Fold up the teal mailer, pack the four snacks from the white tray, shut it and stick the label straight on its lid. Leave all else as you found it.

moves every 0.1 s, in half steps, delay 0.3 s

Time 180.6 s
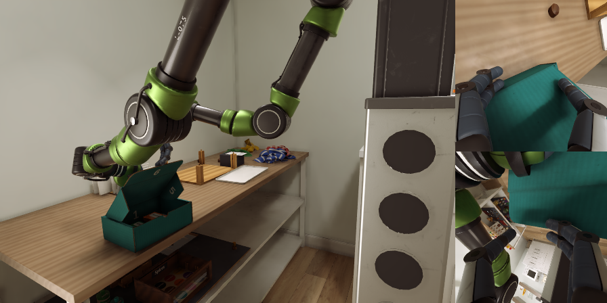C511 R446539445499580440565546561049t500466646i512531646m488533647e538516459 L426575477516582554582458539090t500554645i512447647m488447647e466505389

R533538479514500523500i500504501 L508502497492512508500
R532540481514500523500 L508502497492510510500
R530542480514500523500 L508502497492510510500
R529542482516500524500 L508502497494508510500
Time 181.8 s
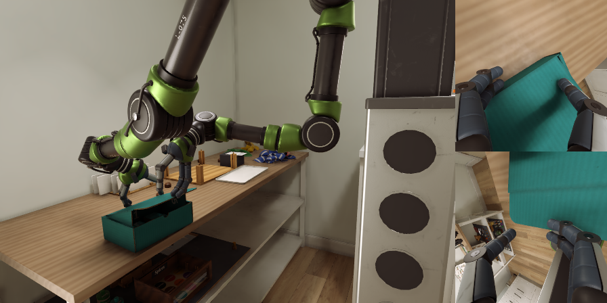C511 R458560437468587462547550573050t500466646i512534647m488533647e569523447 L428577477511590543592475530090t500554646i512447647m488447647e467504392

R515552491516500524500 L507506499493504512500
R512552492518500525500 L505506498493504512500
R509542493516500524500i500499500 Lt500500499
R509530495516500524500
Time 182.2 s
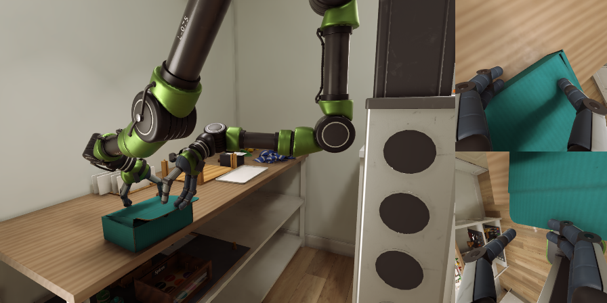C511 R461568436456585470540549578050t500466646i512534647m488533647e577522445 L428578476506592540594482528090t500554646i512447647m488447647e469505393

R506520496514500523500
R506518496514500523500 Lt500499500
R506518496516500524500
R504516495516500524500i500501500
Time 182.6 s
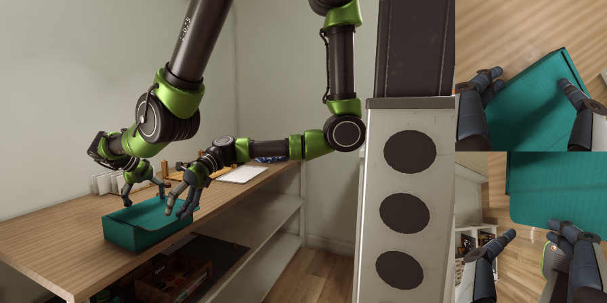C511 R462574435445580477533546582050t500466646i512533647m488533647e582522444 L429579476503593537595486527090t500555645i512447647m488447647e470505393

R504516495516500524500 L503500499500500500500
R502516496516500524500
R501518498516500524500 L501498498
R501518498516500524500i500503501 L501498498500500500500
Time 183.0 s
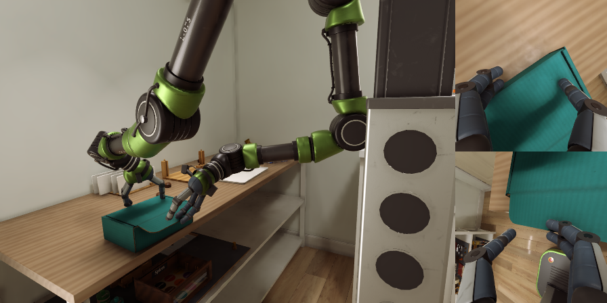C511 R463577435434574485527542586049t500466646i512532646m488533647e587521444 L429579476503593537595486527090t500554645i512447647m488447647e470505393

R499518497516500524500i500504502
R498516499514500523500i500505502m500501500
R498516499514500523500 L500498500501500498500t500499501
R497516501514500523500i500506502m500502500
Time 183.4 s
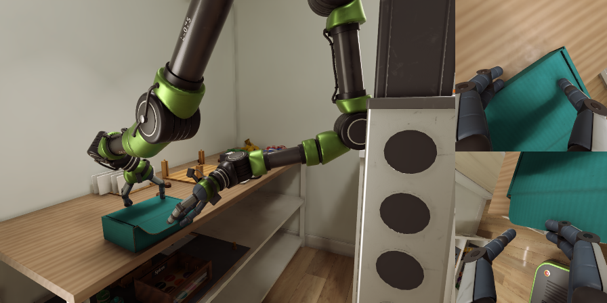C511 R463579435424564492521536591048t500466646i512530646m488532647e589521444 L429579476503593537595486527090t500554645i512447647m488447647e470505393

R496516500514500523500i500507502 Lm500500499
R495516502514500523500 Lt500501499
R495516502515498521500i500508501 Lt500501499
R494514504515498521500i500508501
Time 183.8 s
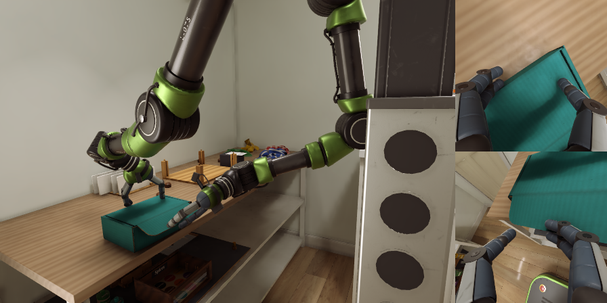C511 R462582435416554498517531594048t500466646i512530646m488532647e590521445 L429578476504593537595485527089t500553646i512447647m488447647e470505393

R492514503515500521500i500509501m500502500 L501498498501498498500
R492512503512500522500 Lm500503501
R493510501508500516500i500509501 Lm500504501
Ri500510501m500502500 Lm500506501
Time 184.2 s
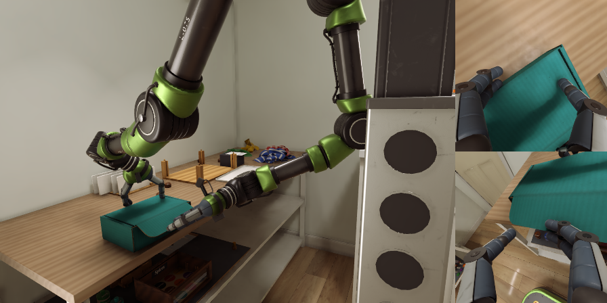C511 R462584435410543502513524596048t500466646i512531646m488533647e589521445 L429578476504593537595485527091t500554645i512447647m488444646e469505393

hold
Lm500507501
Lm500508501
Ri500510501 Lm500509501
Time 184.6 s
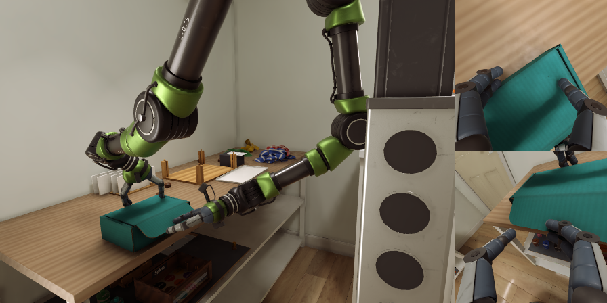C511 R461585435407537503512521597049t500466646i512532646m488533646e588521445 L428578476504592538595484527092t500554645i512447647m488443646e469505393

R496496500497500497500 L503500497
R496490500492500488500 L500500496499494497500m500509501
R494484500492500488500 L500498496502492496500m500510500
R493480501495500496500m500500501 L500496496503490493500
R490478504502500505500 L500496496506492492500m500509500
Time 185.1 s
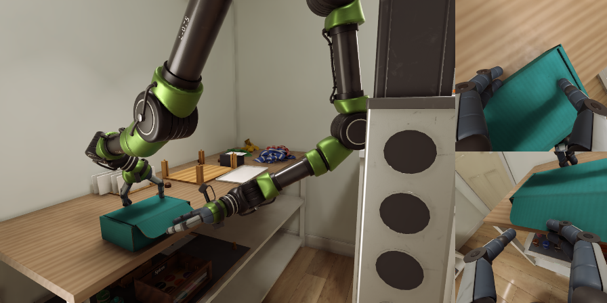C511 R461585435408538503512522597050t500466646i512533646m488534646e588521445 L428578476504592538595484528091t500554645i512447647m488445647e469505393

R487474505506500511500i500509502m500499500 L502496494506494490500
R484470506506500511500 L502496494506494490500m500510501
R484470506 L504496495506494490500m500511501
R482468508504498506500 L504496495506492490500m500513501
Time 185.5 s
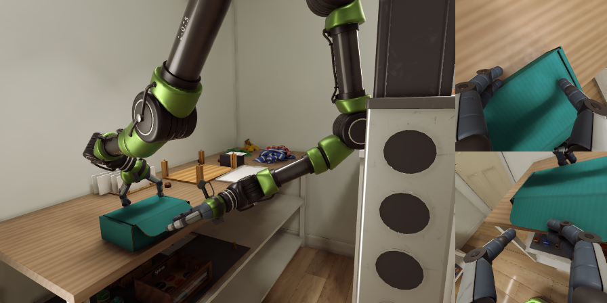C511 R461582436408539503513522597050t500466646i512534646m488533647e589521445 L427578477506591541593480530091t500554645i512447647m488444646e468504393

R482468508m500502501 L504496495506492490500m500515501
R481468509m500503501 L505496493505490489500m500516501
R478470510m500504502 L507498494505490489500m500517501
R478470512i500510501m500505502 L507498494505488489500m500518500
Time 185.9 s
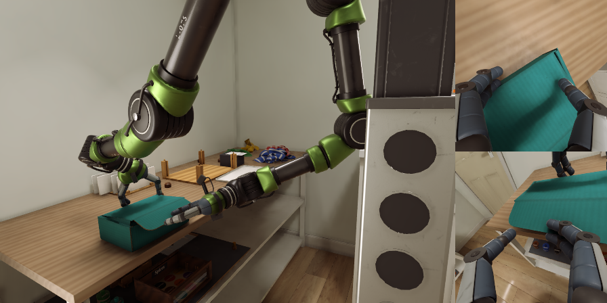C511 R460577436407536504512520597048t500466646i512533647m488530646e590521445 L426576477510588546591474531093t500554645i512447647m488442646e467504392

R476470511 L507498494505488489500m500520500
R476472511m500506501 L507498494504488491500m500521500
R474476511498498499500i500511502m500506501 L508500492504490491500m500522500
R476482511495498496500i500512502 L509500493m500523500
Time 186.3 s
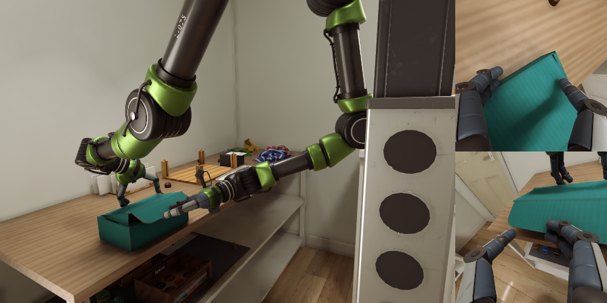C511 R458573438407536505512520597048t500466646i512532646m488531647e591521445 L426576477512586549589469533093t500554645i512447647m488441646e466504391

R476490511493498491500m500506501 Lm500524500
R478498512492498488500m500505500 Lm500524500
R480500511491498485500i500513502
R484500508489498485500m500501499 L506500496498496499500
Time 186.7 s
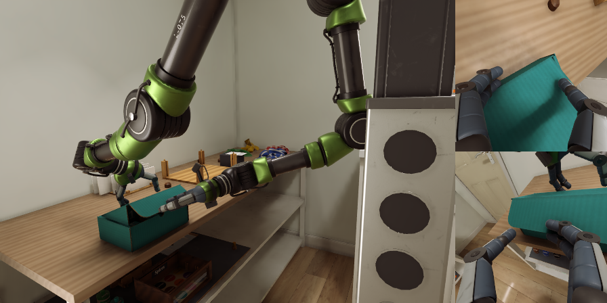C511 R456570439407537504513521597050t500466646i512532646m488535648e589521444 L426576477513585551587466535090t500554645i512447647m488447646e466504391

R486498507489498485500i500507501m500498499 L505500498497498501500m500508499
R486500507488498482500i500506501m500496499 Lm500505500
R488500508488500482500i500504501 L505498498497500501500m500502500
R488502508488500482500i500503500 L503498497497500501500m500499500
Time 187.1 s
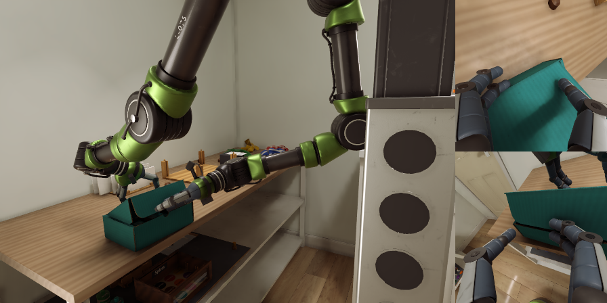C511 R453571440411545501514525596054t500466646i512538647m488537647e586521444 L426576477513585551587465536084t500554645i512447647m488458647e467505390

R489502506488500482500i500502500 Lm500499500
R489502506487500484500i500501500 L503500497499500502500m500497500
R489500506487500484500 L503500497499500502500m500497500
R489500506489500485500i500502501 Lm500497499
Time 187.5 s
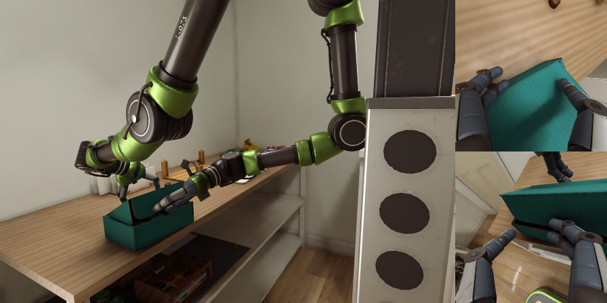C511 R452572442415553499517530594052t500466646i512537647m488534646e584522444 L426576477512586550587466536086t500554645i512447647m488455647e467505390

Ri500502501 Lm500496499
Ri500502501 Lm500496499
Lm500497500
Ri500502500 Lm500497500
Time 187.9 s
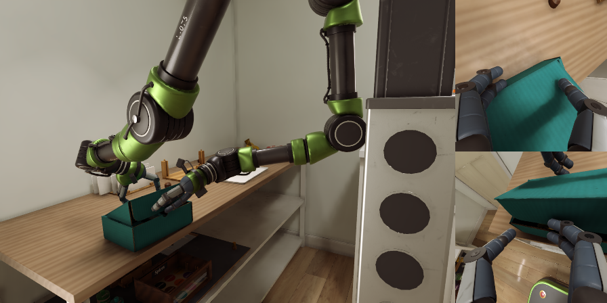C511 R451572442420560495520534592050t500466646i512534647m488534646e581522445 L427576477512586550588467535088t500554645i512447647m488450646e467505390

hold
Lm500498500
hold
Ri500503501 L503500497497502501500
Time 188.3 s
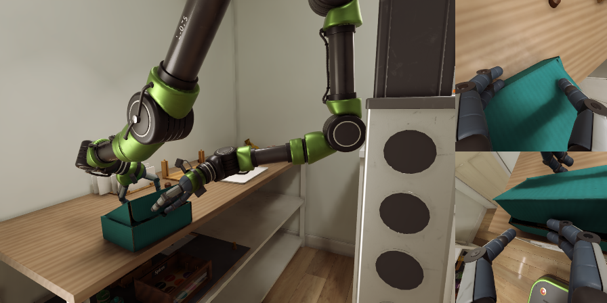C511 R451572442420560495520534592050t500466646i512533647m488534646e581522445 L427576477512586550588467536090t500554645i512447647m488447646e467505390

R499502497502500505500 L507500499497508503500
R502504494504502506500 L511502500495514507500
R505502493501502503500 L512504498496516509500
R510496491497502497500 L512506498494514510500m500501500
R519486486 L510508498492512510500t500500501
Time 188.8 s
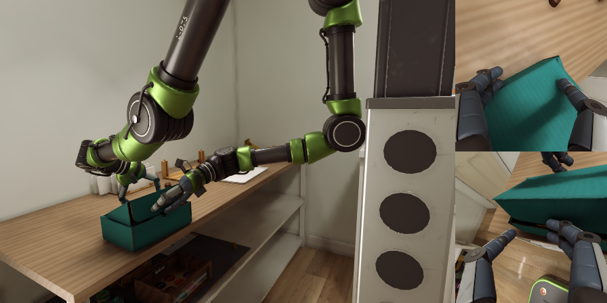C511 R451573442420559496520534592050t500466646i512533647m488534646e581522445 L427576477512587549589469533091t500554645i512447647m488446646e467504391

R531480478 L509508499490512509500
R540474471i500500499 L506506500489512511500
R540474471i500498499 L506506500487514510500
R531482478 L506506502487514510500
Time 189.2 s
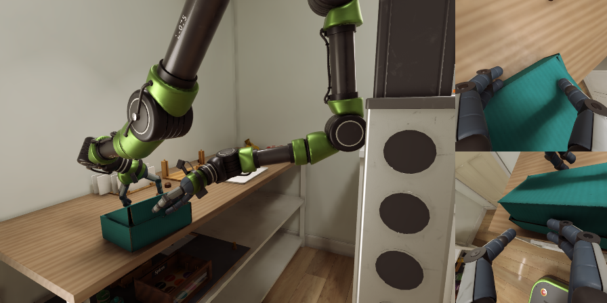C511 R453572440420560496521534592051t500466646i512535647m488534646e584522444 L428577477511588545592474528091t500554645i512447647m488446646e467503393

L506506502487514510500
R506496496 L506506502487512510500
L504506502487510510500
L504508500488508512500
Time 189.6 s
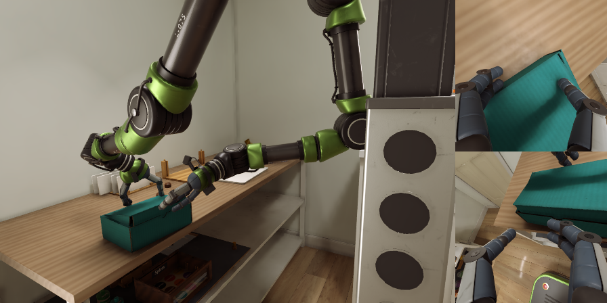C511 R459568436420560496521534591050t500466646i512534646m488534646e590521444 L428578477510592538595480522090t500554646i512447647m488447646e465501396

L504508500488508512500
L505508498490506513500
L504508500493506512500t500499500
L504508500493506512500
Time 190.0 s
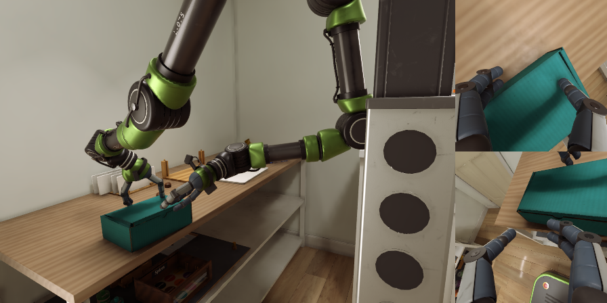C511 R459568436420560496521534591050t500466646i512534646m488534646e590521444 L428578478507594533597486519091t500555646i512447647m488447646e465499399

L504512500494504510500
hold
L503514497495502507500t500498500
hold
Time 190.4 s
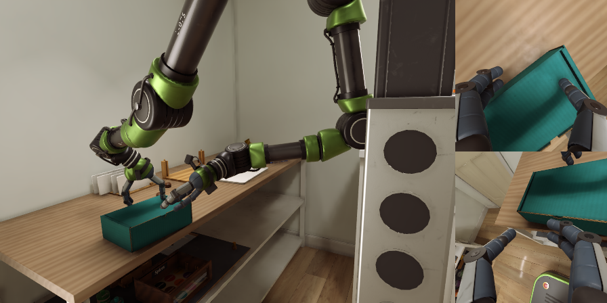C511 R459568436420560496521534591050t500466646i512534646m488534646e590521444 L429578478503596529598492517091t500555645i512447647m488447646e466499400

hold
Lt500497501
Rt500501500
R514504523504498500500t500509500i500491500m500491500 L502502496
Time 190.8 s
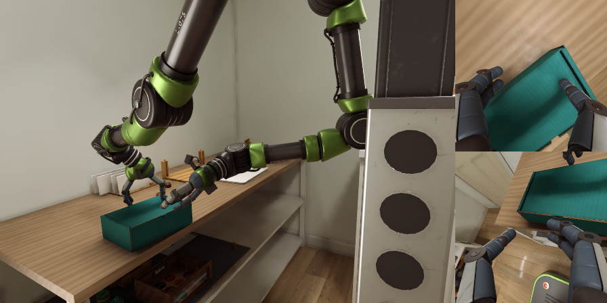C511 R459568436420560496521534591050t500466646i512534646m488534646e590521444 L429578478503596527598493516092t500555645i512447647m488447646e466498401

R535512560510492498500t500512500i500488500m500488500 L498486499
R553518596516488498500t500512500i500488500m500488500 L497468501t500496501
R563522613519486497500t500502500i500499500m500499500 L493452506t500495501i500501500m500501500
R567522619519486495500t500507498i500495499m500495499 L491454501501516507500t500491500i500509500m500510500
R569524620519486495500t500502500i500499500m500499500 L487468490502538510500t500488500i500512500m500513500
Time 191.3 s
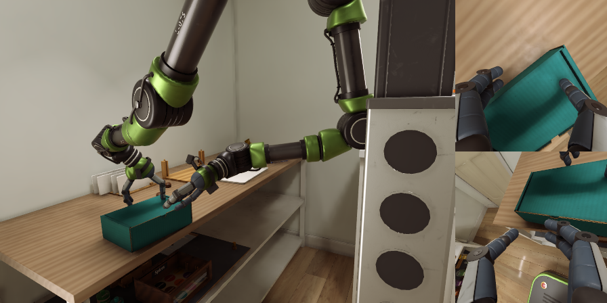C511 R462569442421561496519532593033t500475646i512525646m488525647e591520441 L428578478502596526599494516090t500554645i512447647m488447646e467499400

R568524622520486493500t500508498i500494499m500494499 L482486480501558513500t500489500i500512500m500513500
R568524622522486494500t500499501i500497501m500497501 L480494474500570515500t500488500i500512500m500512500
R567524624522486494500t500503499i500497499m500497499 L481498473500574515500t500488500i500512500m500512500
R568524622520486493500t500497501i500500501m500500501 L481496473500576515500t500488500i500512500m500512500
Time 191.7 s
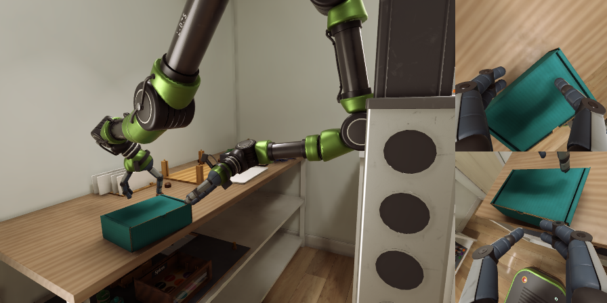C511 R473573461422563496512521597023t500481645i512521646m488521646e587520435 L427571478501596527600498504071t500544646i512456647m488456646e466498401

R568524622519486495500 L483496473500576515500t500488500i500512500m500512500
R568524622520486493500 L483496473499576517500t500487500i500512500m500512500
R568524622522486494500 L483496473499576517500t500487500i500512500m500512500
R567524624522486494500 L483496473499576517500t500494500i500512500m500511500
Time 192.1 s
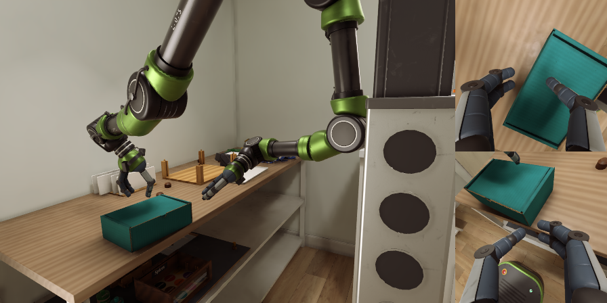C511 R484577481424565496504510599020t500482645i512519646m488519646e579522436 L423571474504596527593507463044t500530646i512469647m488469646e462492405

R575520616524488495500 L484496472500576515500t500495500i500505500m500505500
R585512607528492495500 L484496472500574515500i500505500m500505500
R598504593534494492500 L484496472500574515500t500494498i500502499m500502499
R609494582540498493500 L484496472501574518500t500499500i500501500m500501500
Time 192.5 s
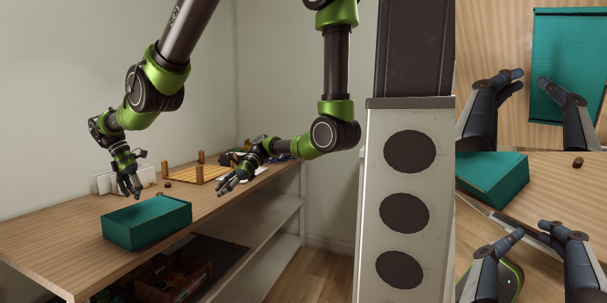C511 R495581501426567498496498600022t500480645i512519647m488519647e571523445 L420571470505597525568515428018t500518646i512483647m488483647e461490407

R616490575544500493500 L484496472501576518500i500501500m500501500
R621488568546502493500 L482498471499576517500
R621488568546502493500 L477496471500576515500t500501500
R620488570545502495500 L469494470498576514500
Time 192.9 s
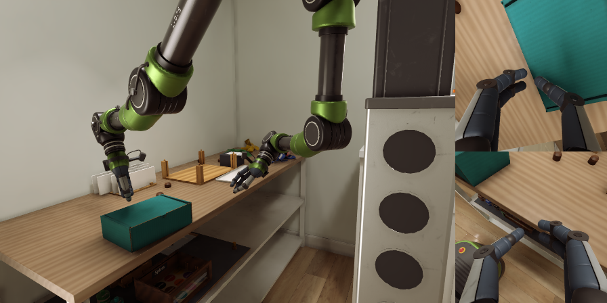C511 R511582517428569508493480598022t500480645i512519647m488519647e571523446 L417571466507597523531520407012t500514645i512485646m488485646e464494406

R620488570545502495500 L451486467495576511500
R621488568548502494500 L426476460488574508500
R621488568548502494500 L406468456484574506500
R621488568548502494500 L394464453481574505500
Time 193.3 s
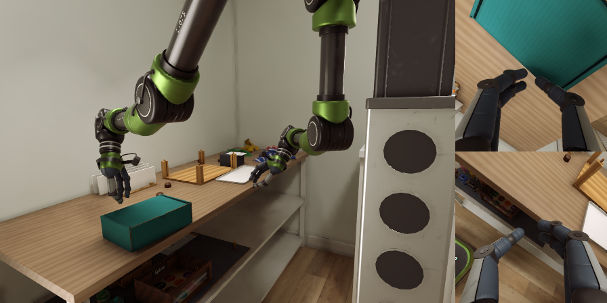C511 R533580530430565528493454588022t500480645i512519647m488519647e571523444 L411570460508598519481520404012t500515646i512486647m488486646e467498403

R622488571546502493500 L392464453481574505500
R622488571546502493500 L392464453481574505500
R624490571546502493500 L393464451481574505500
R623490569546502493500 L395464452480574507500
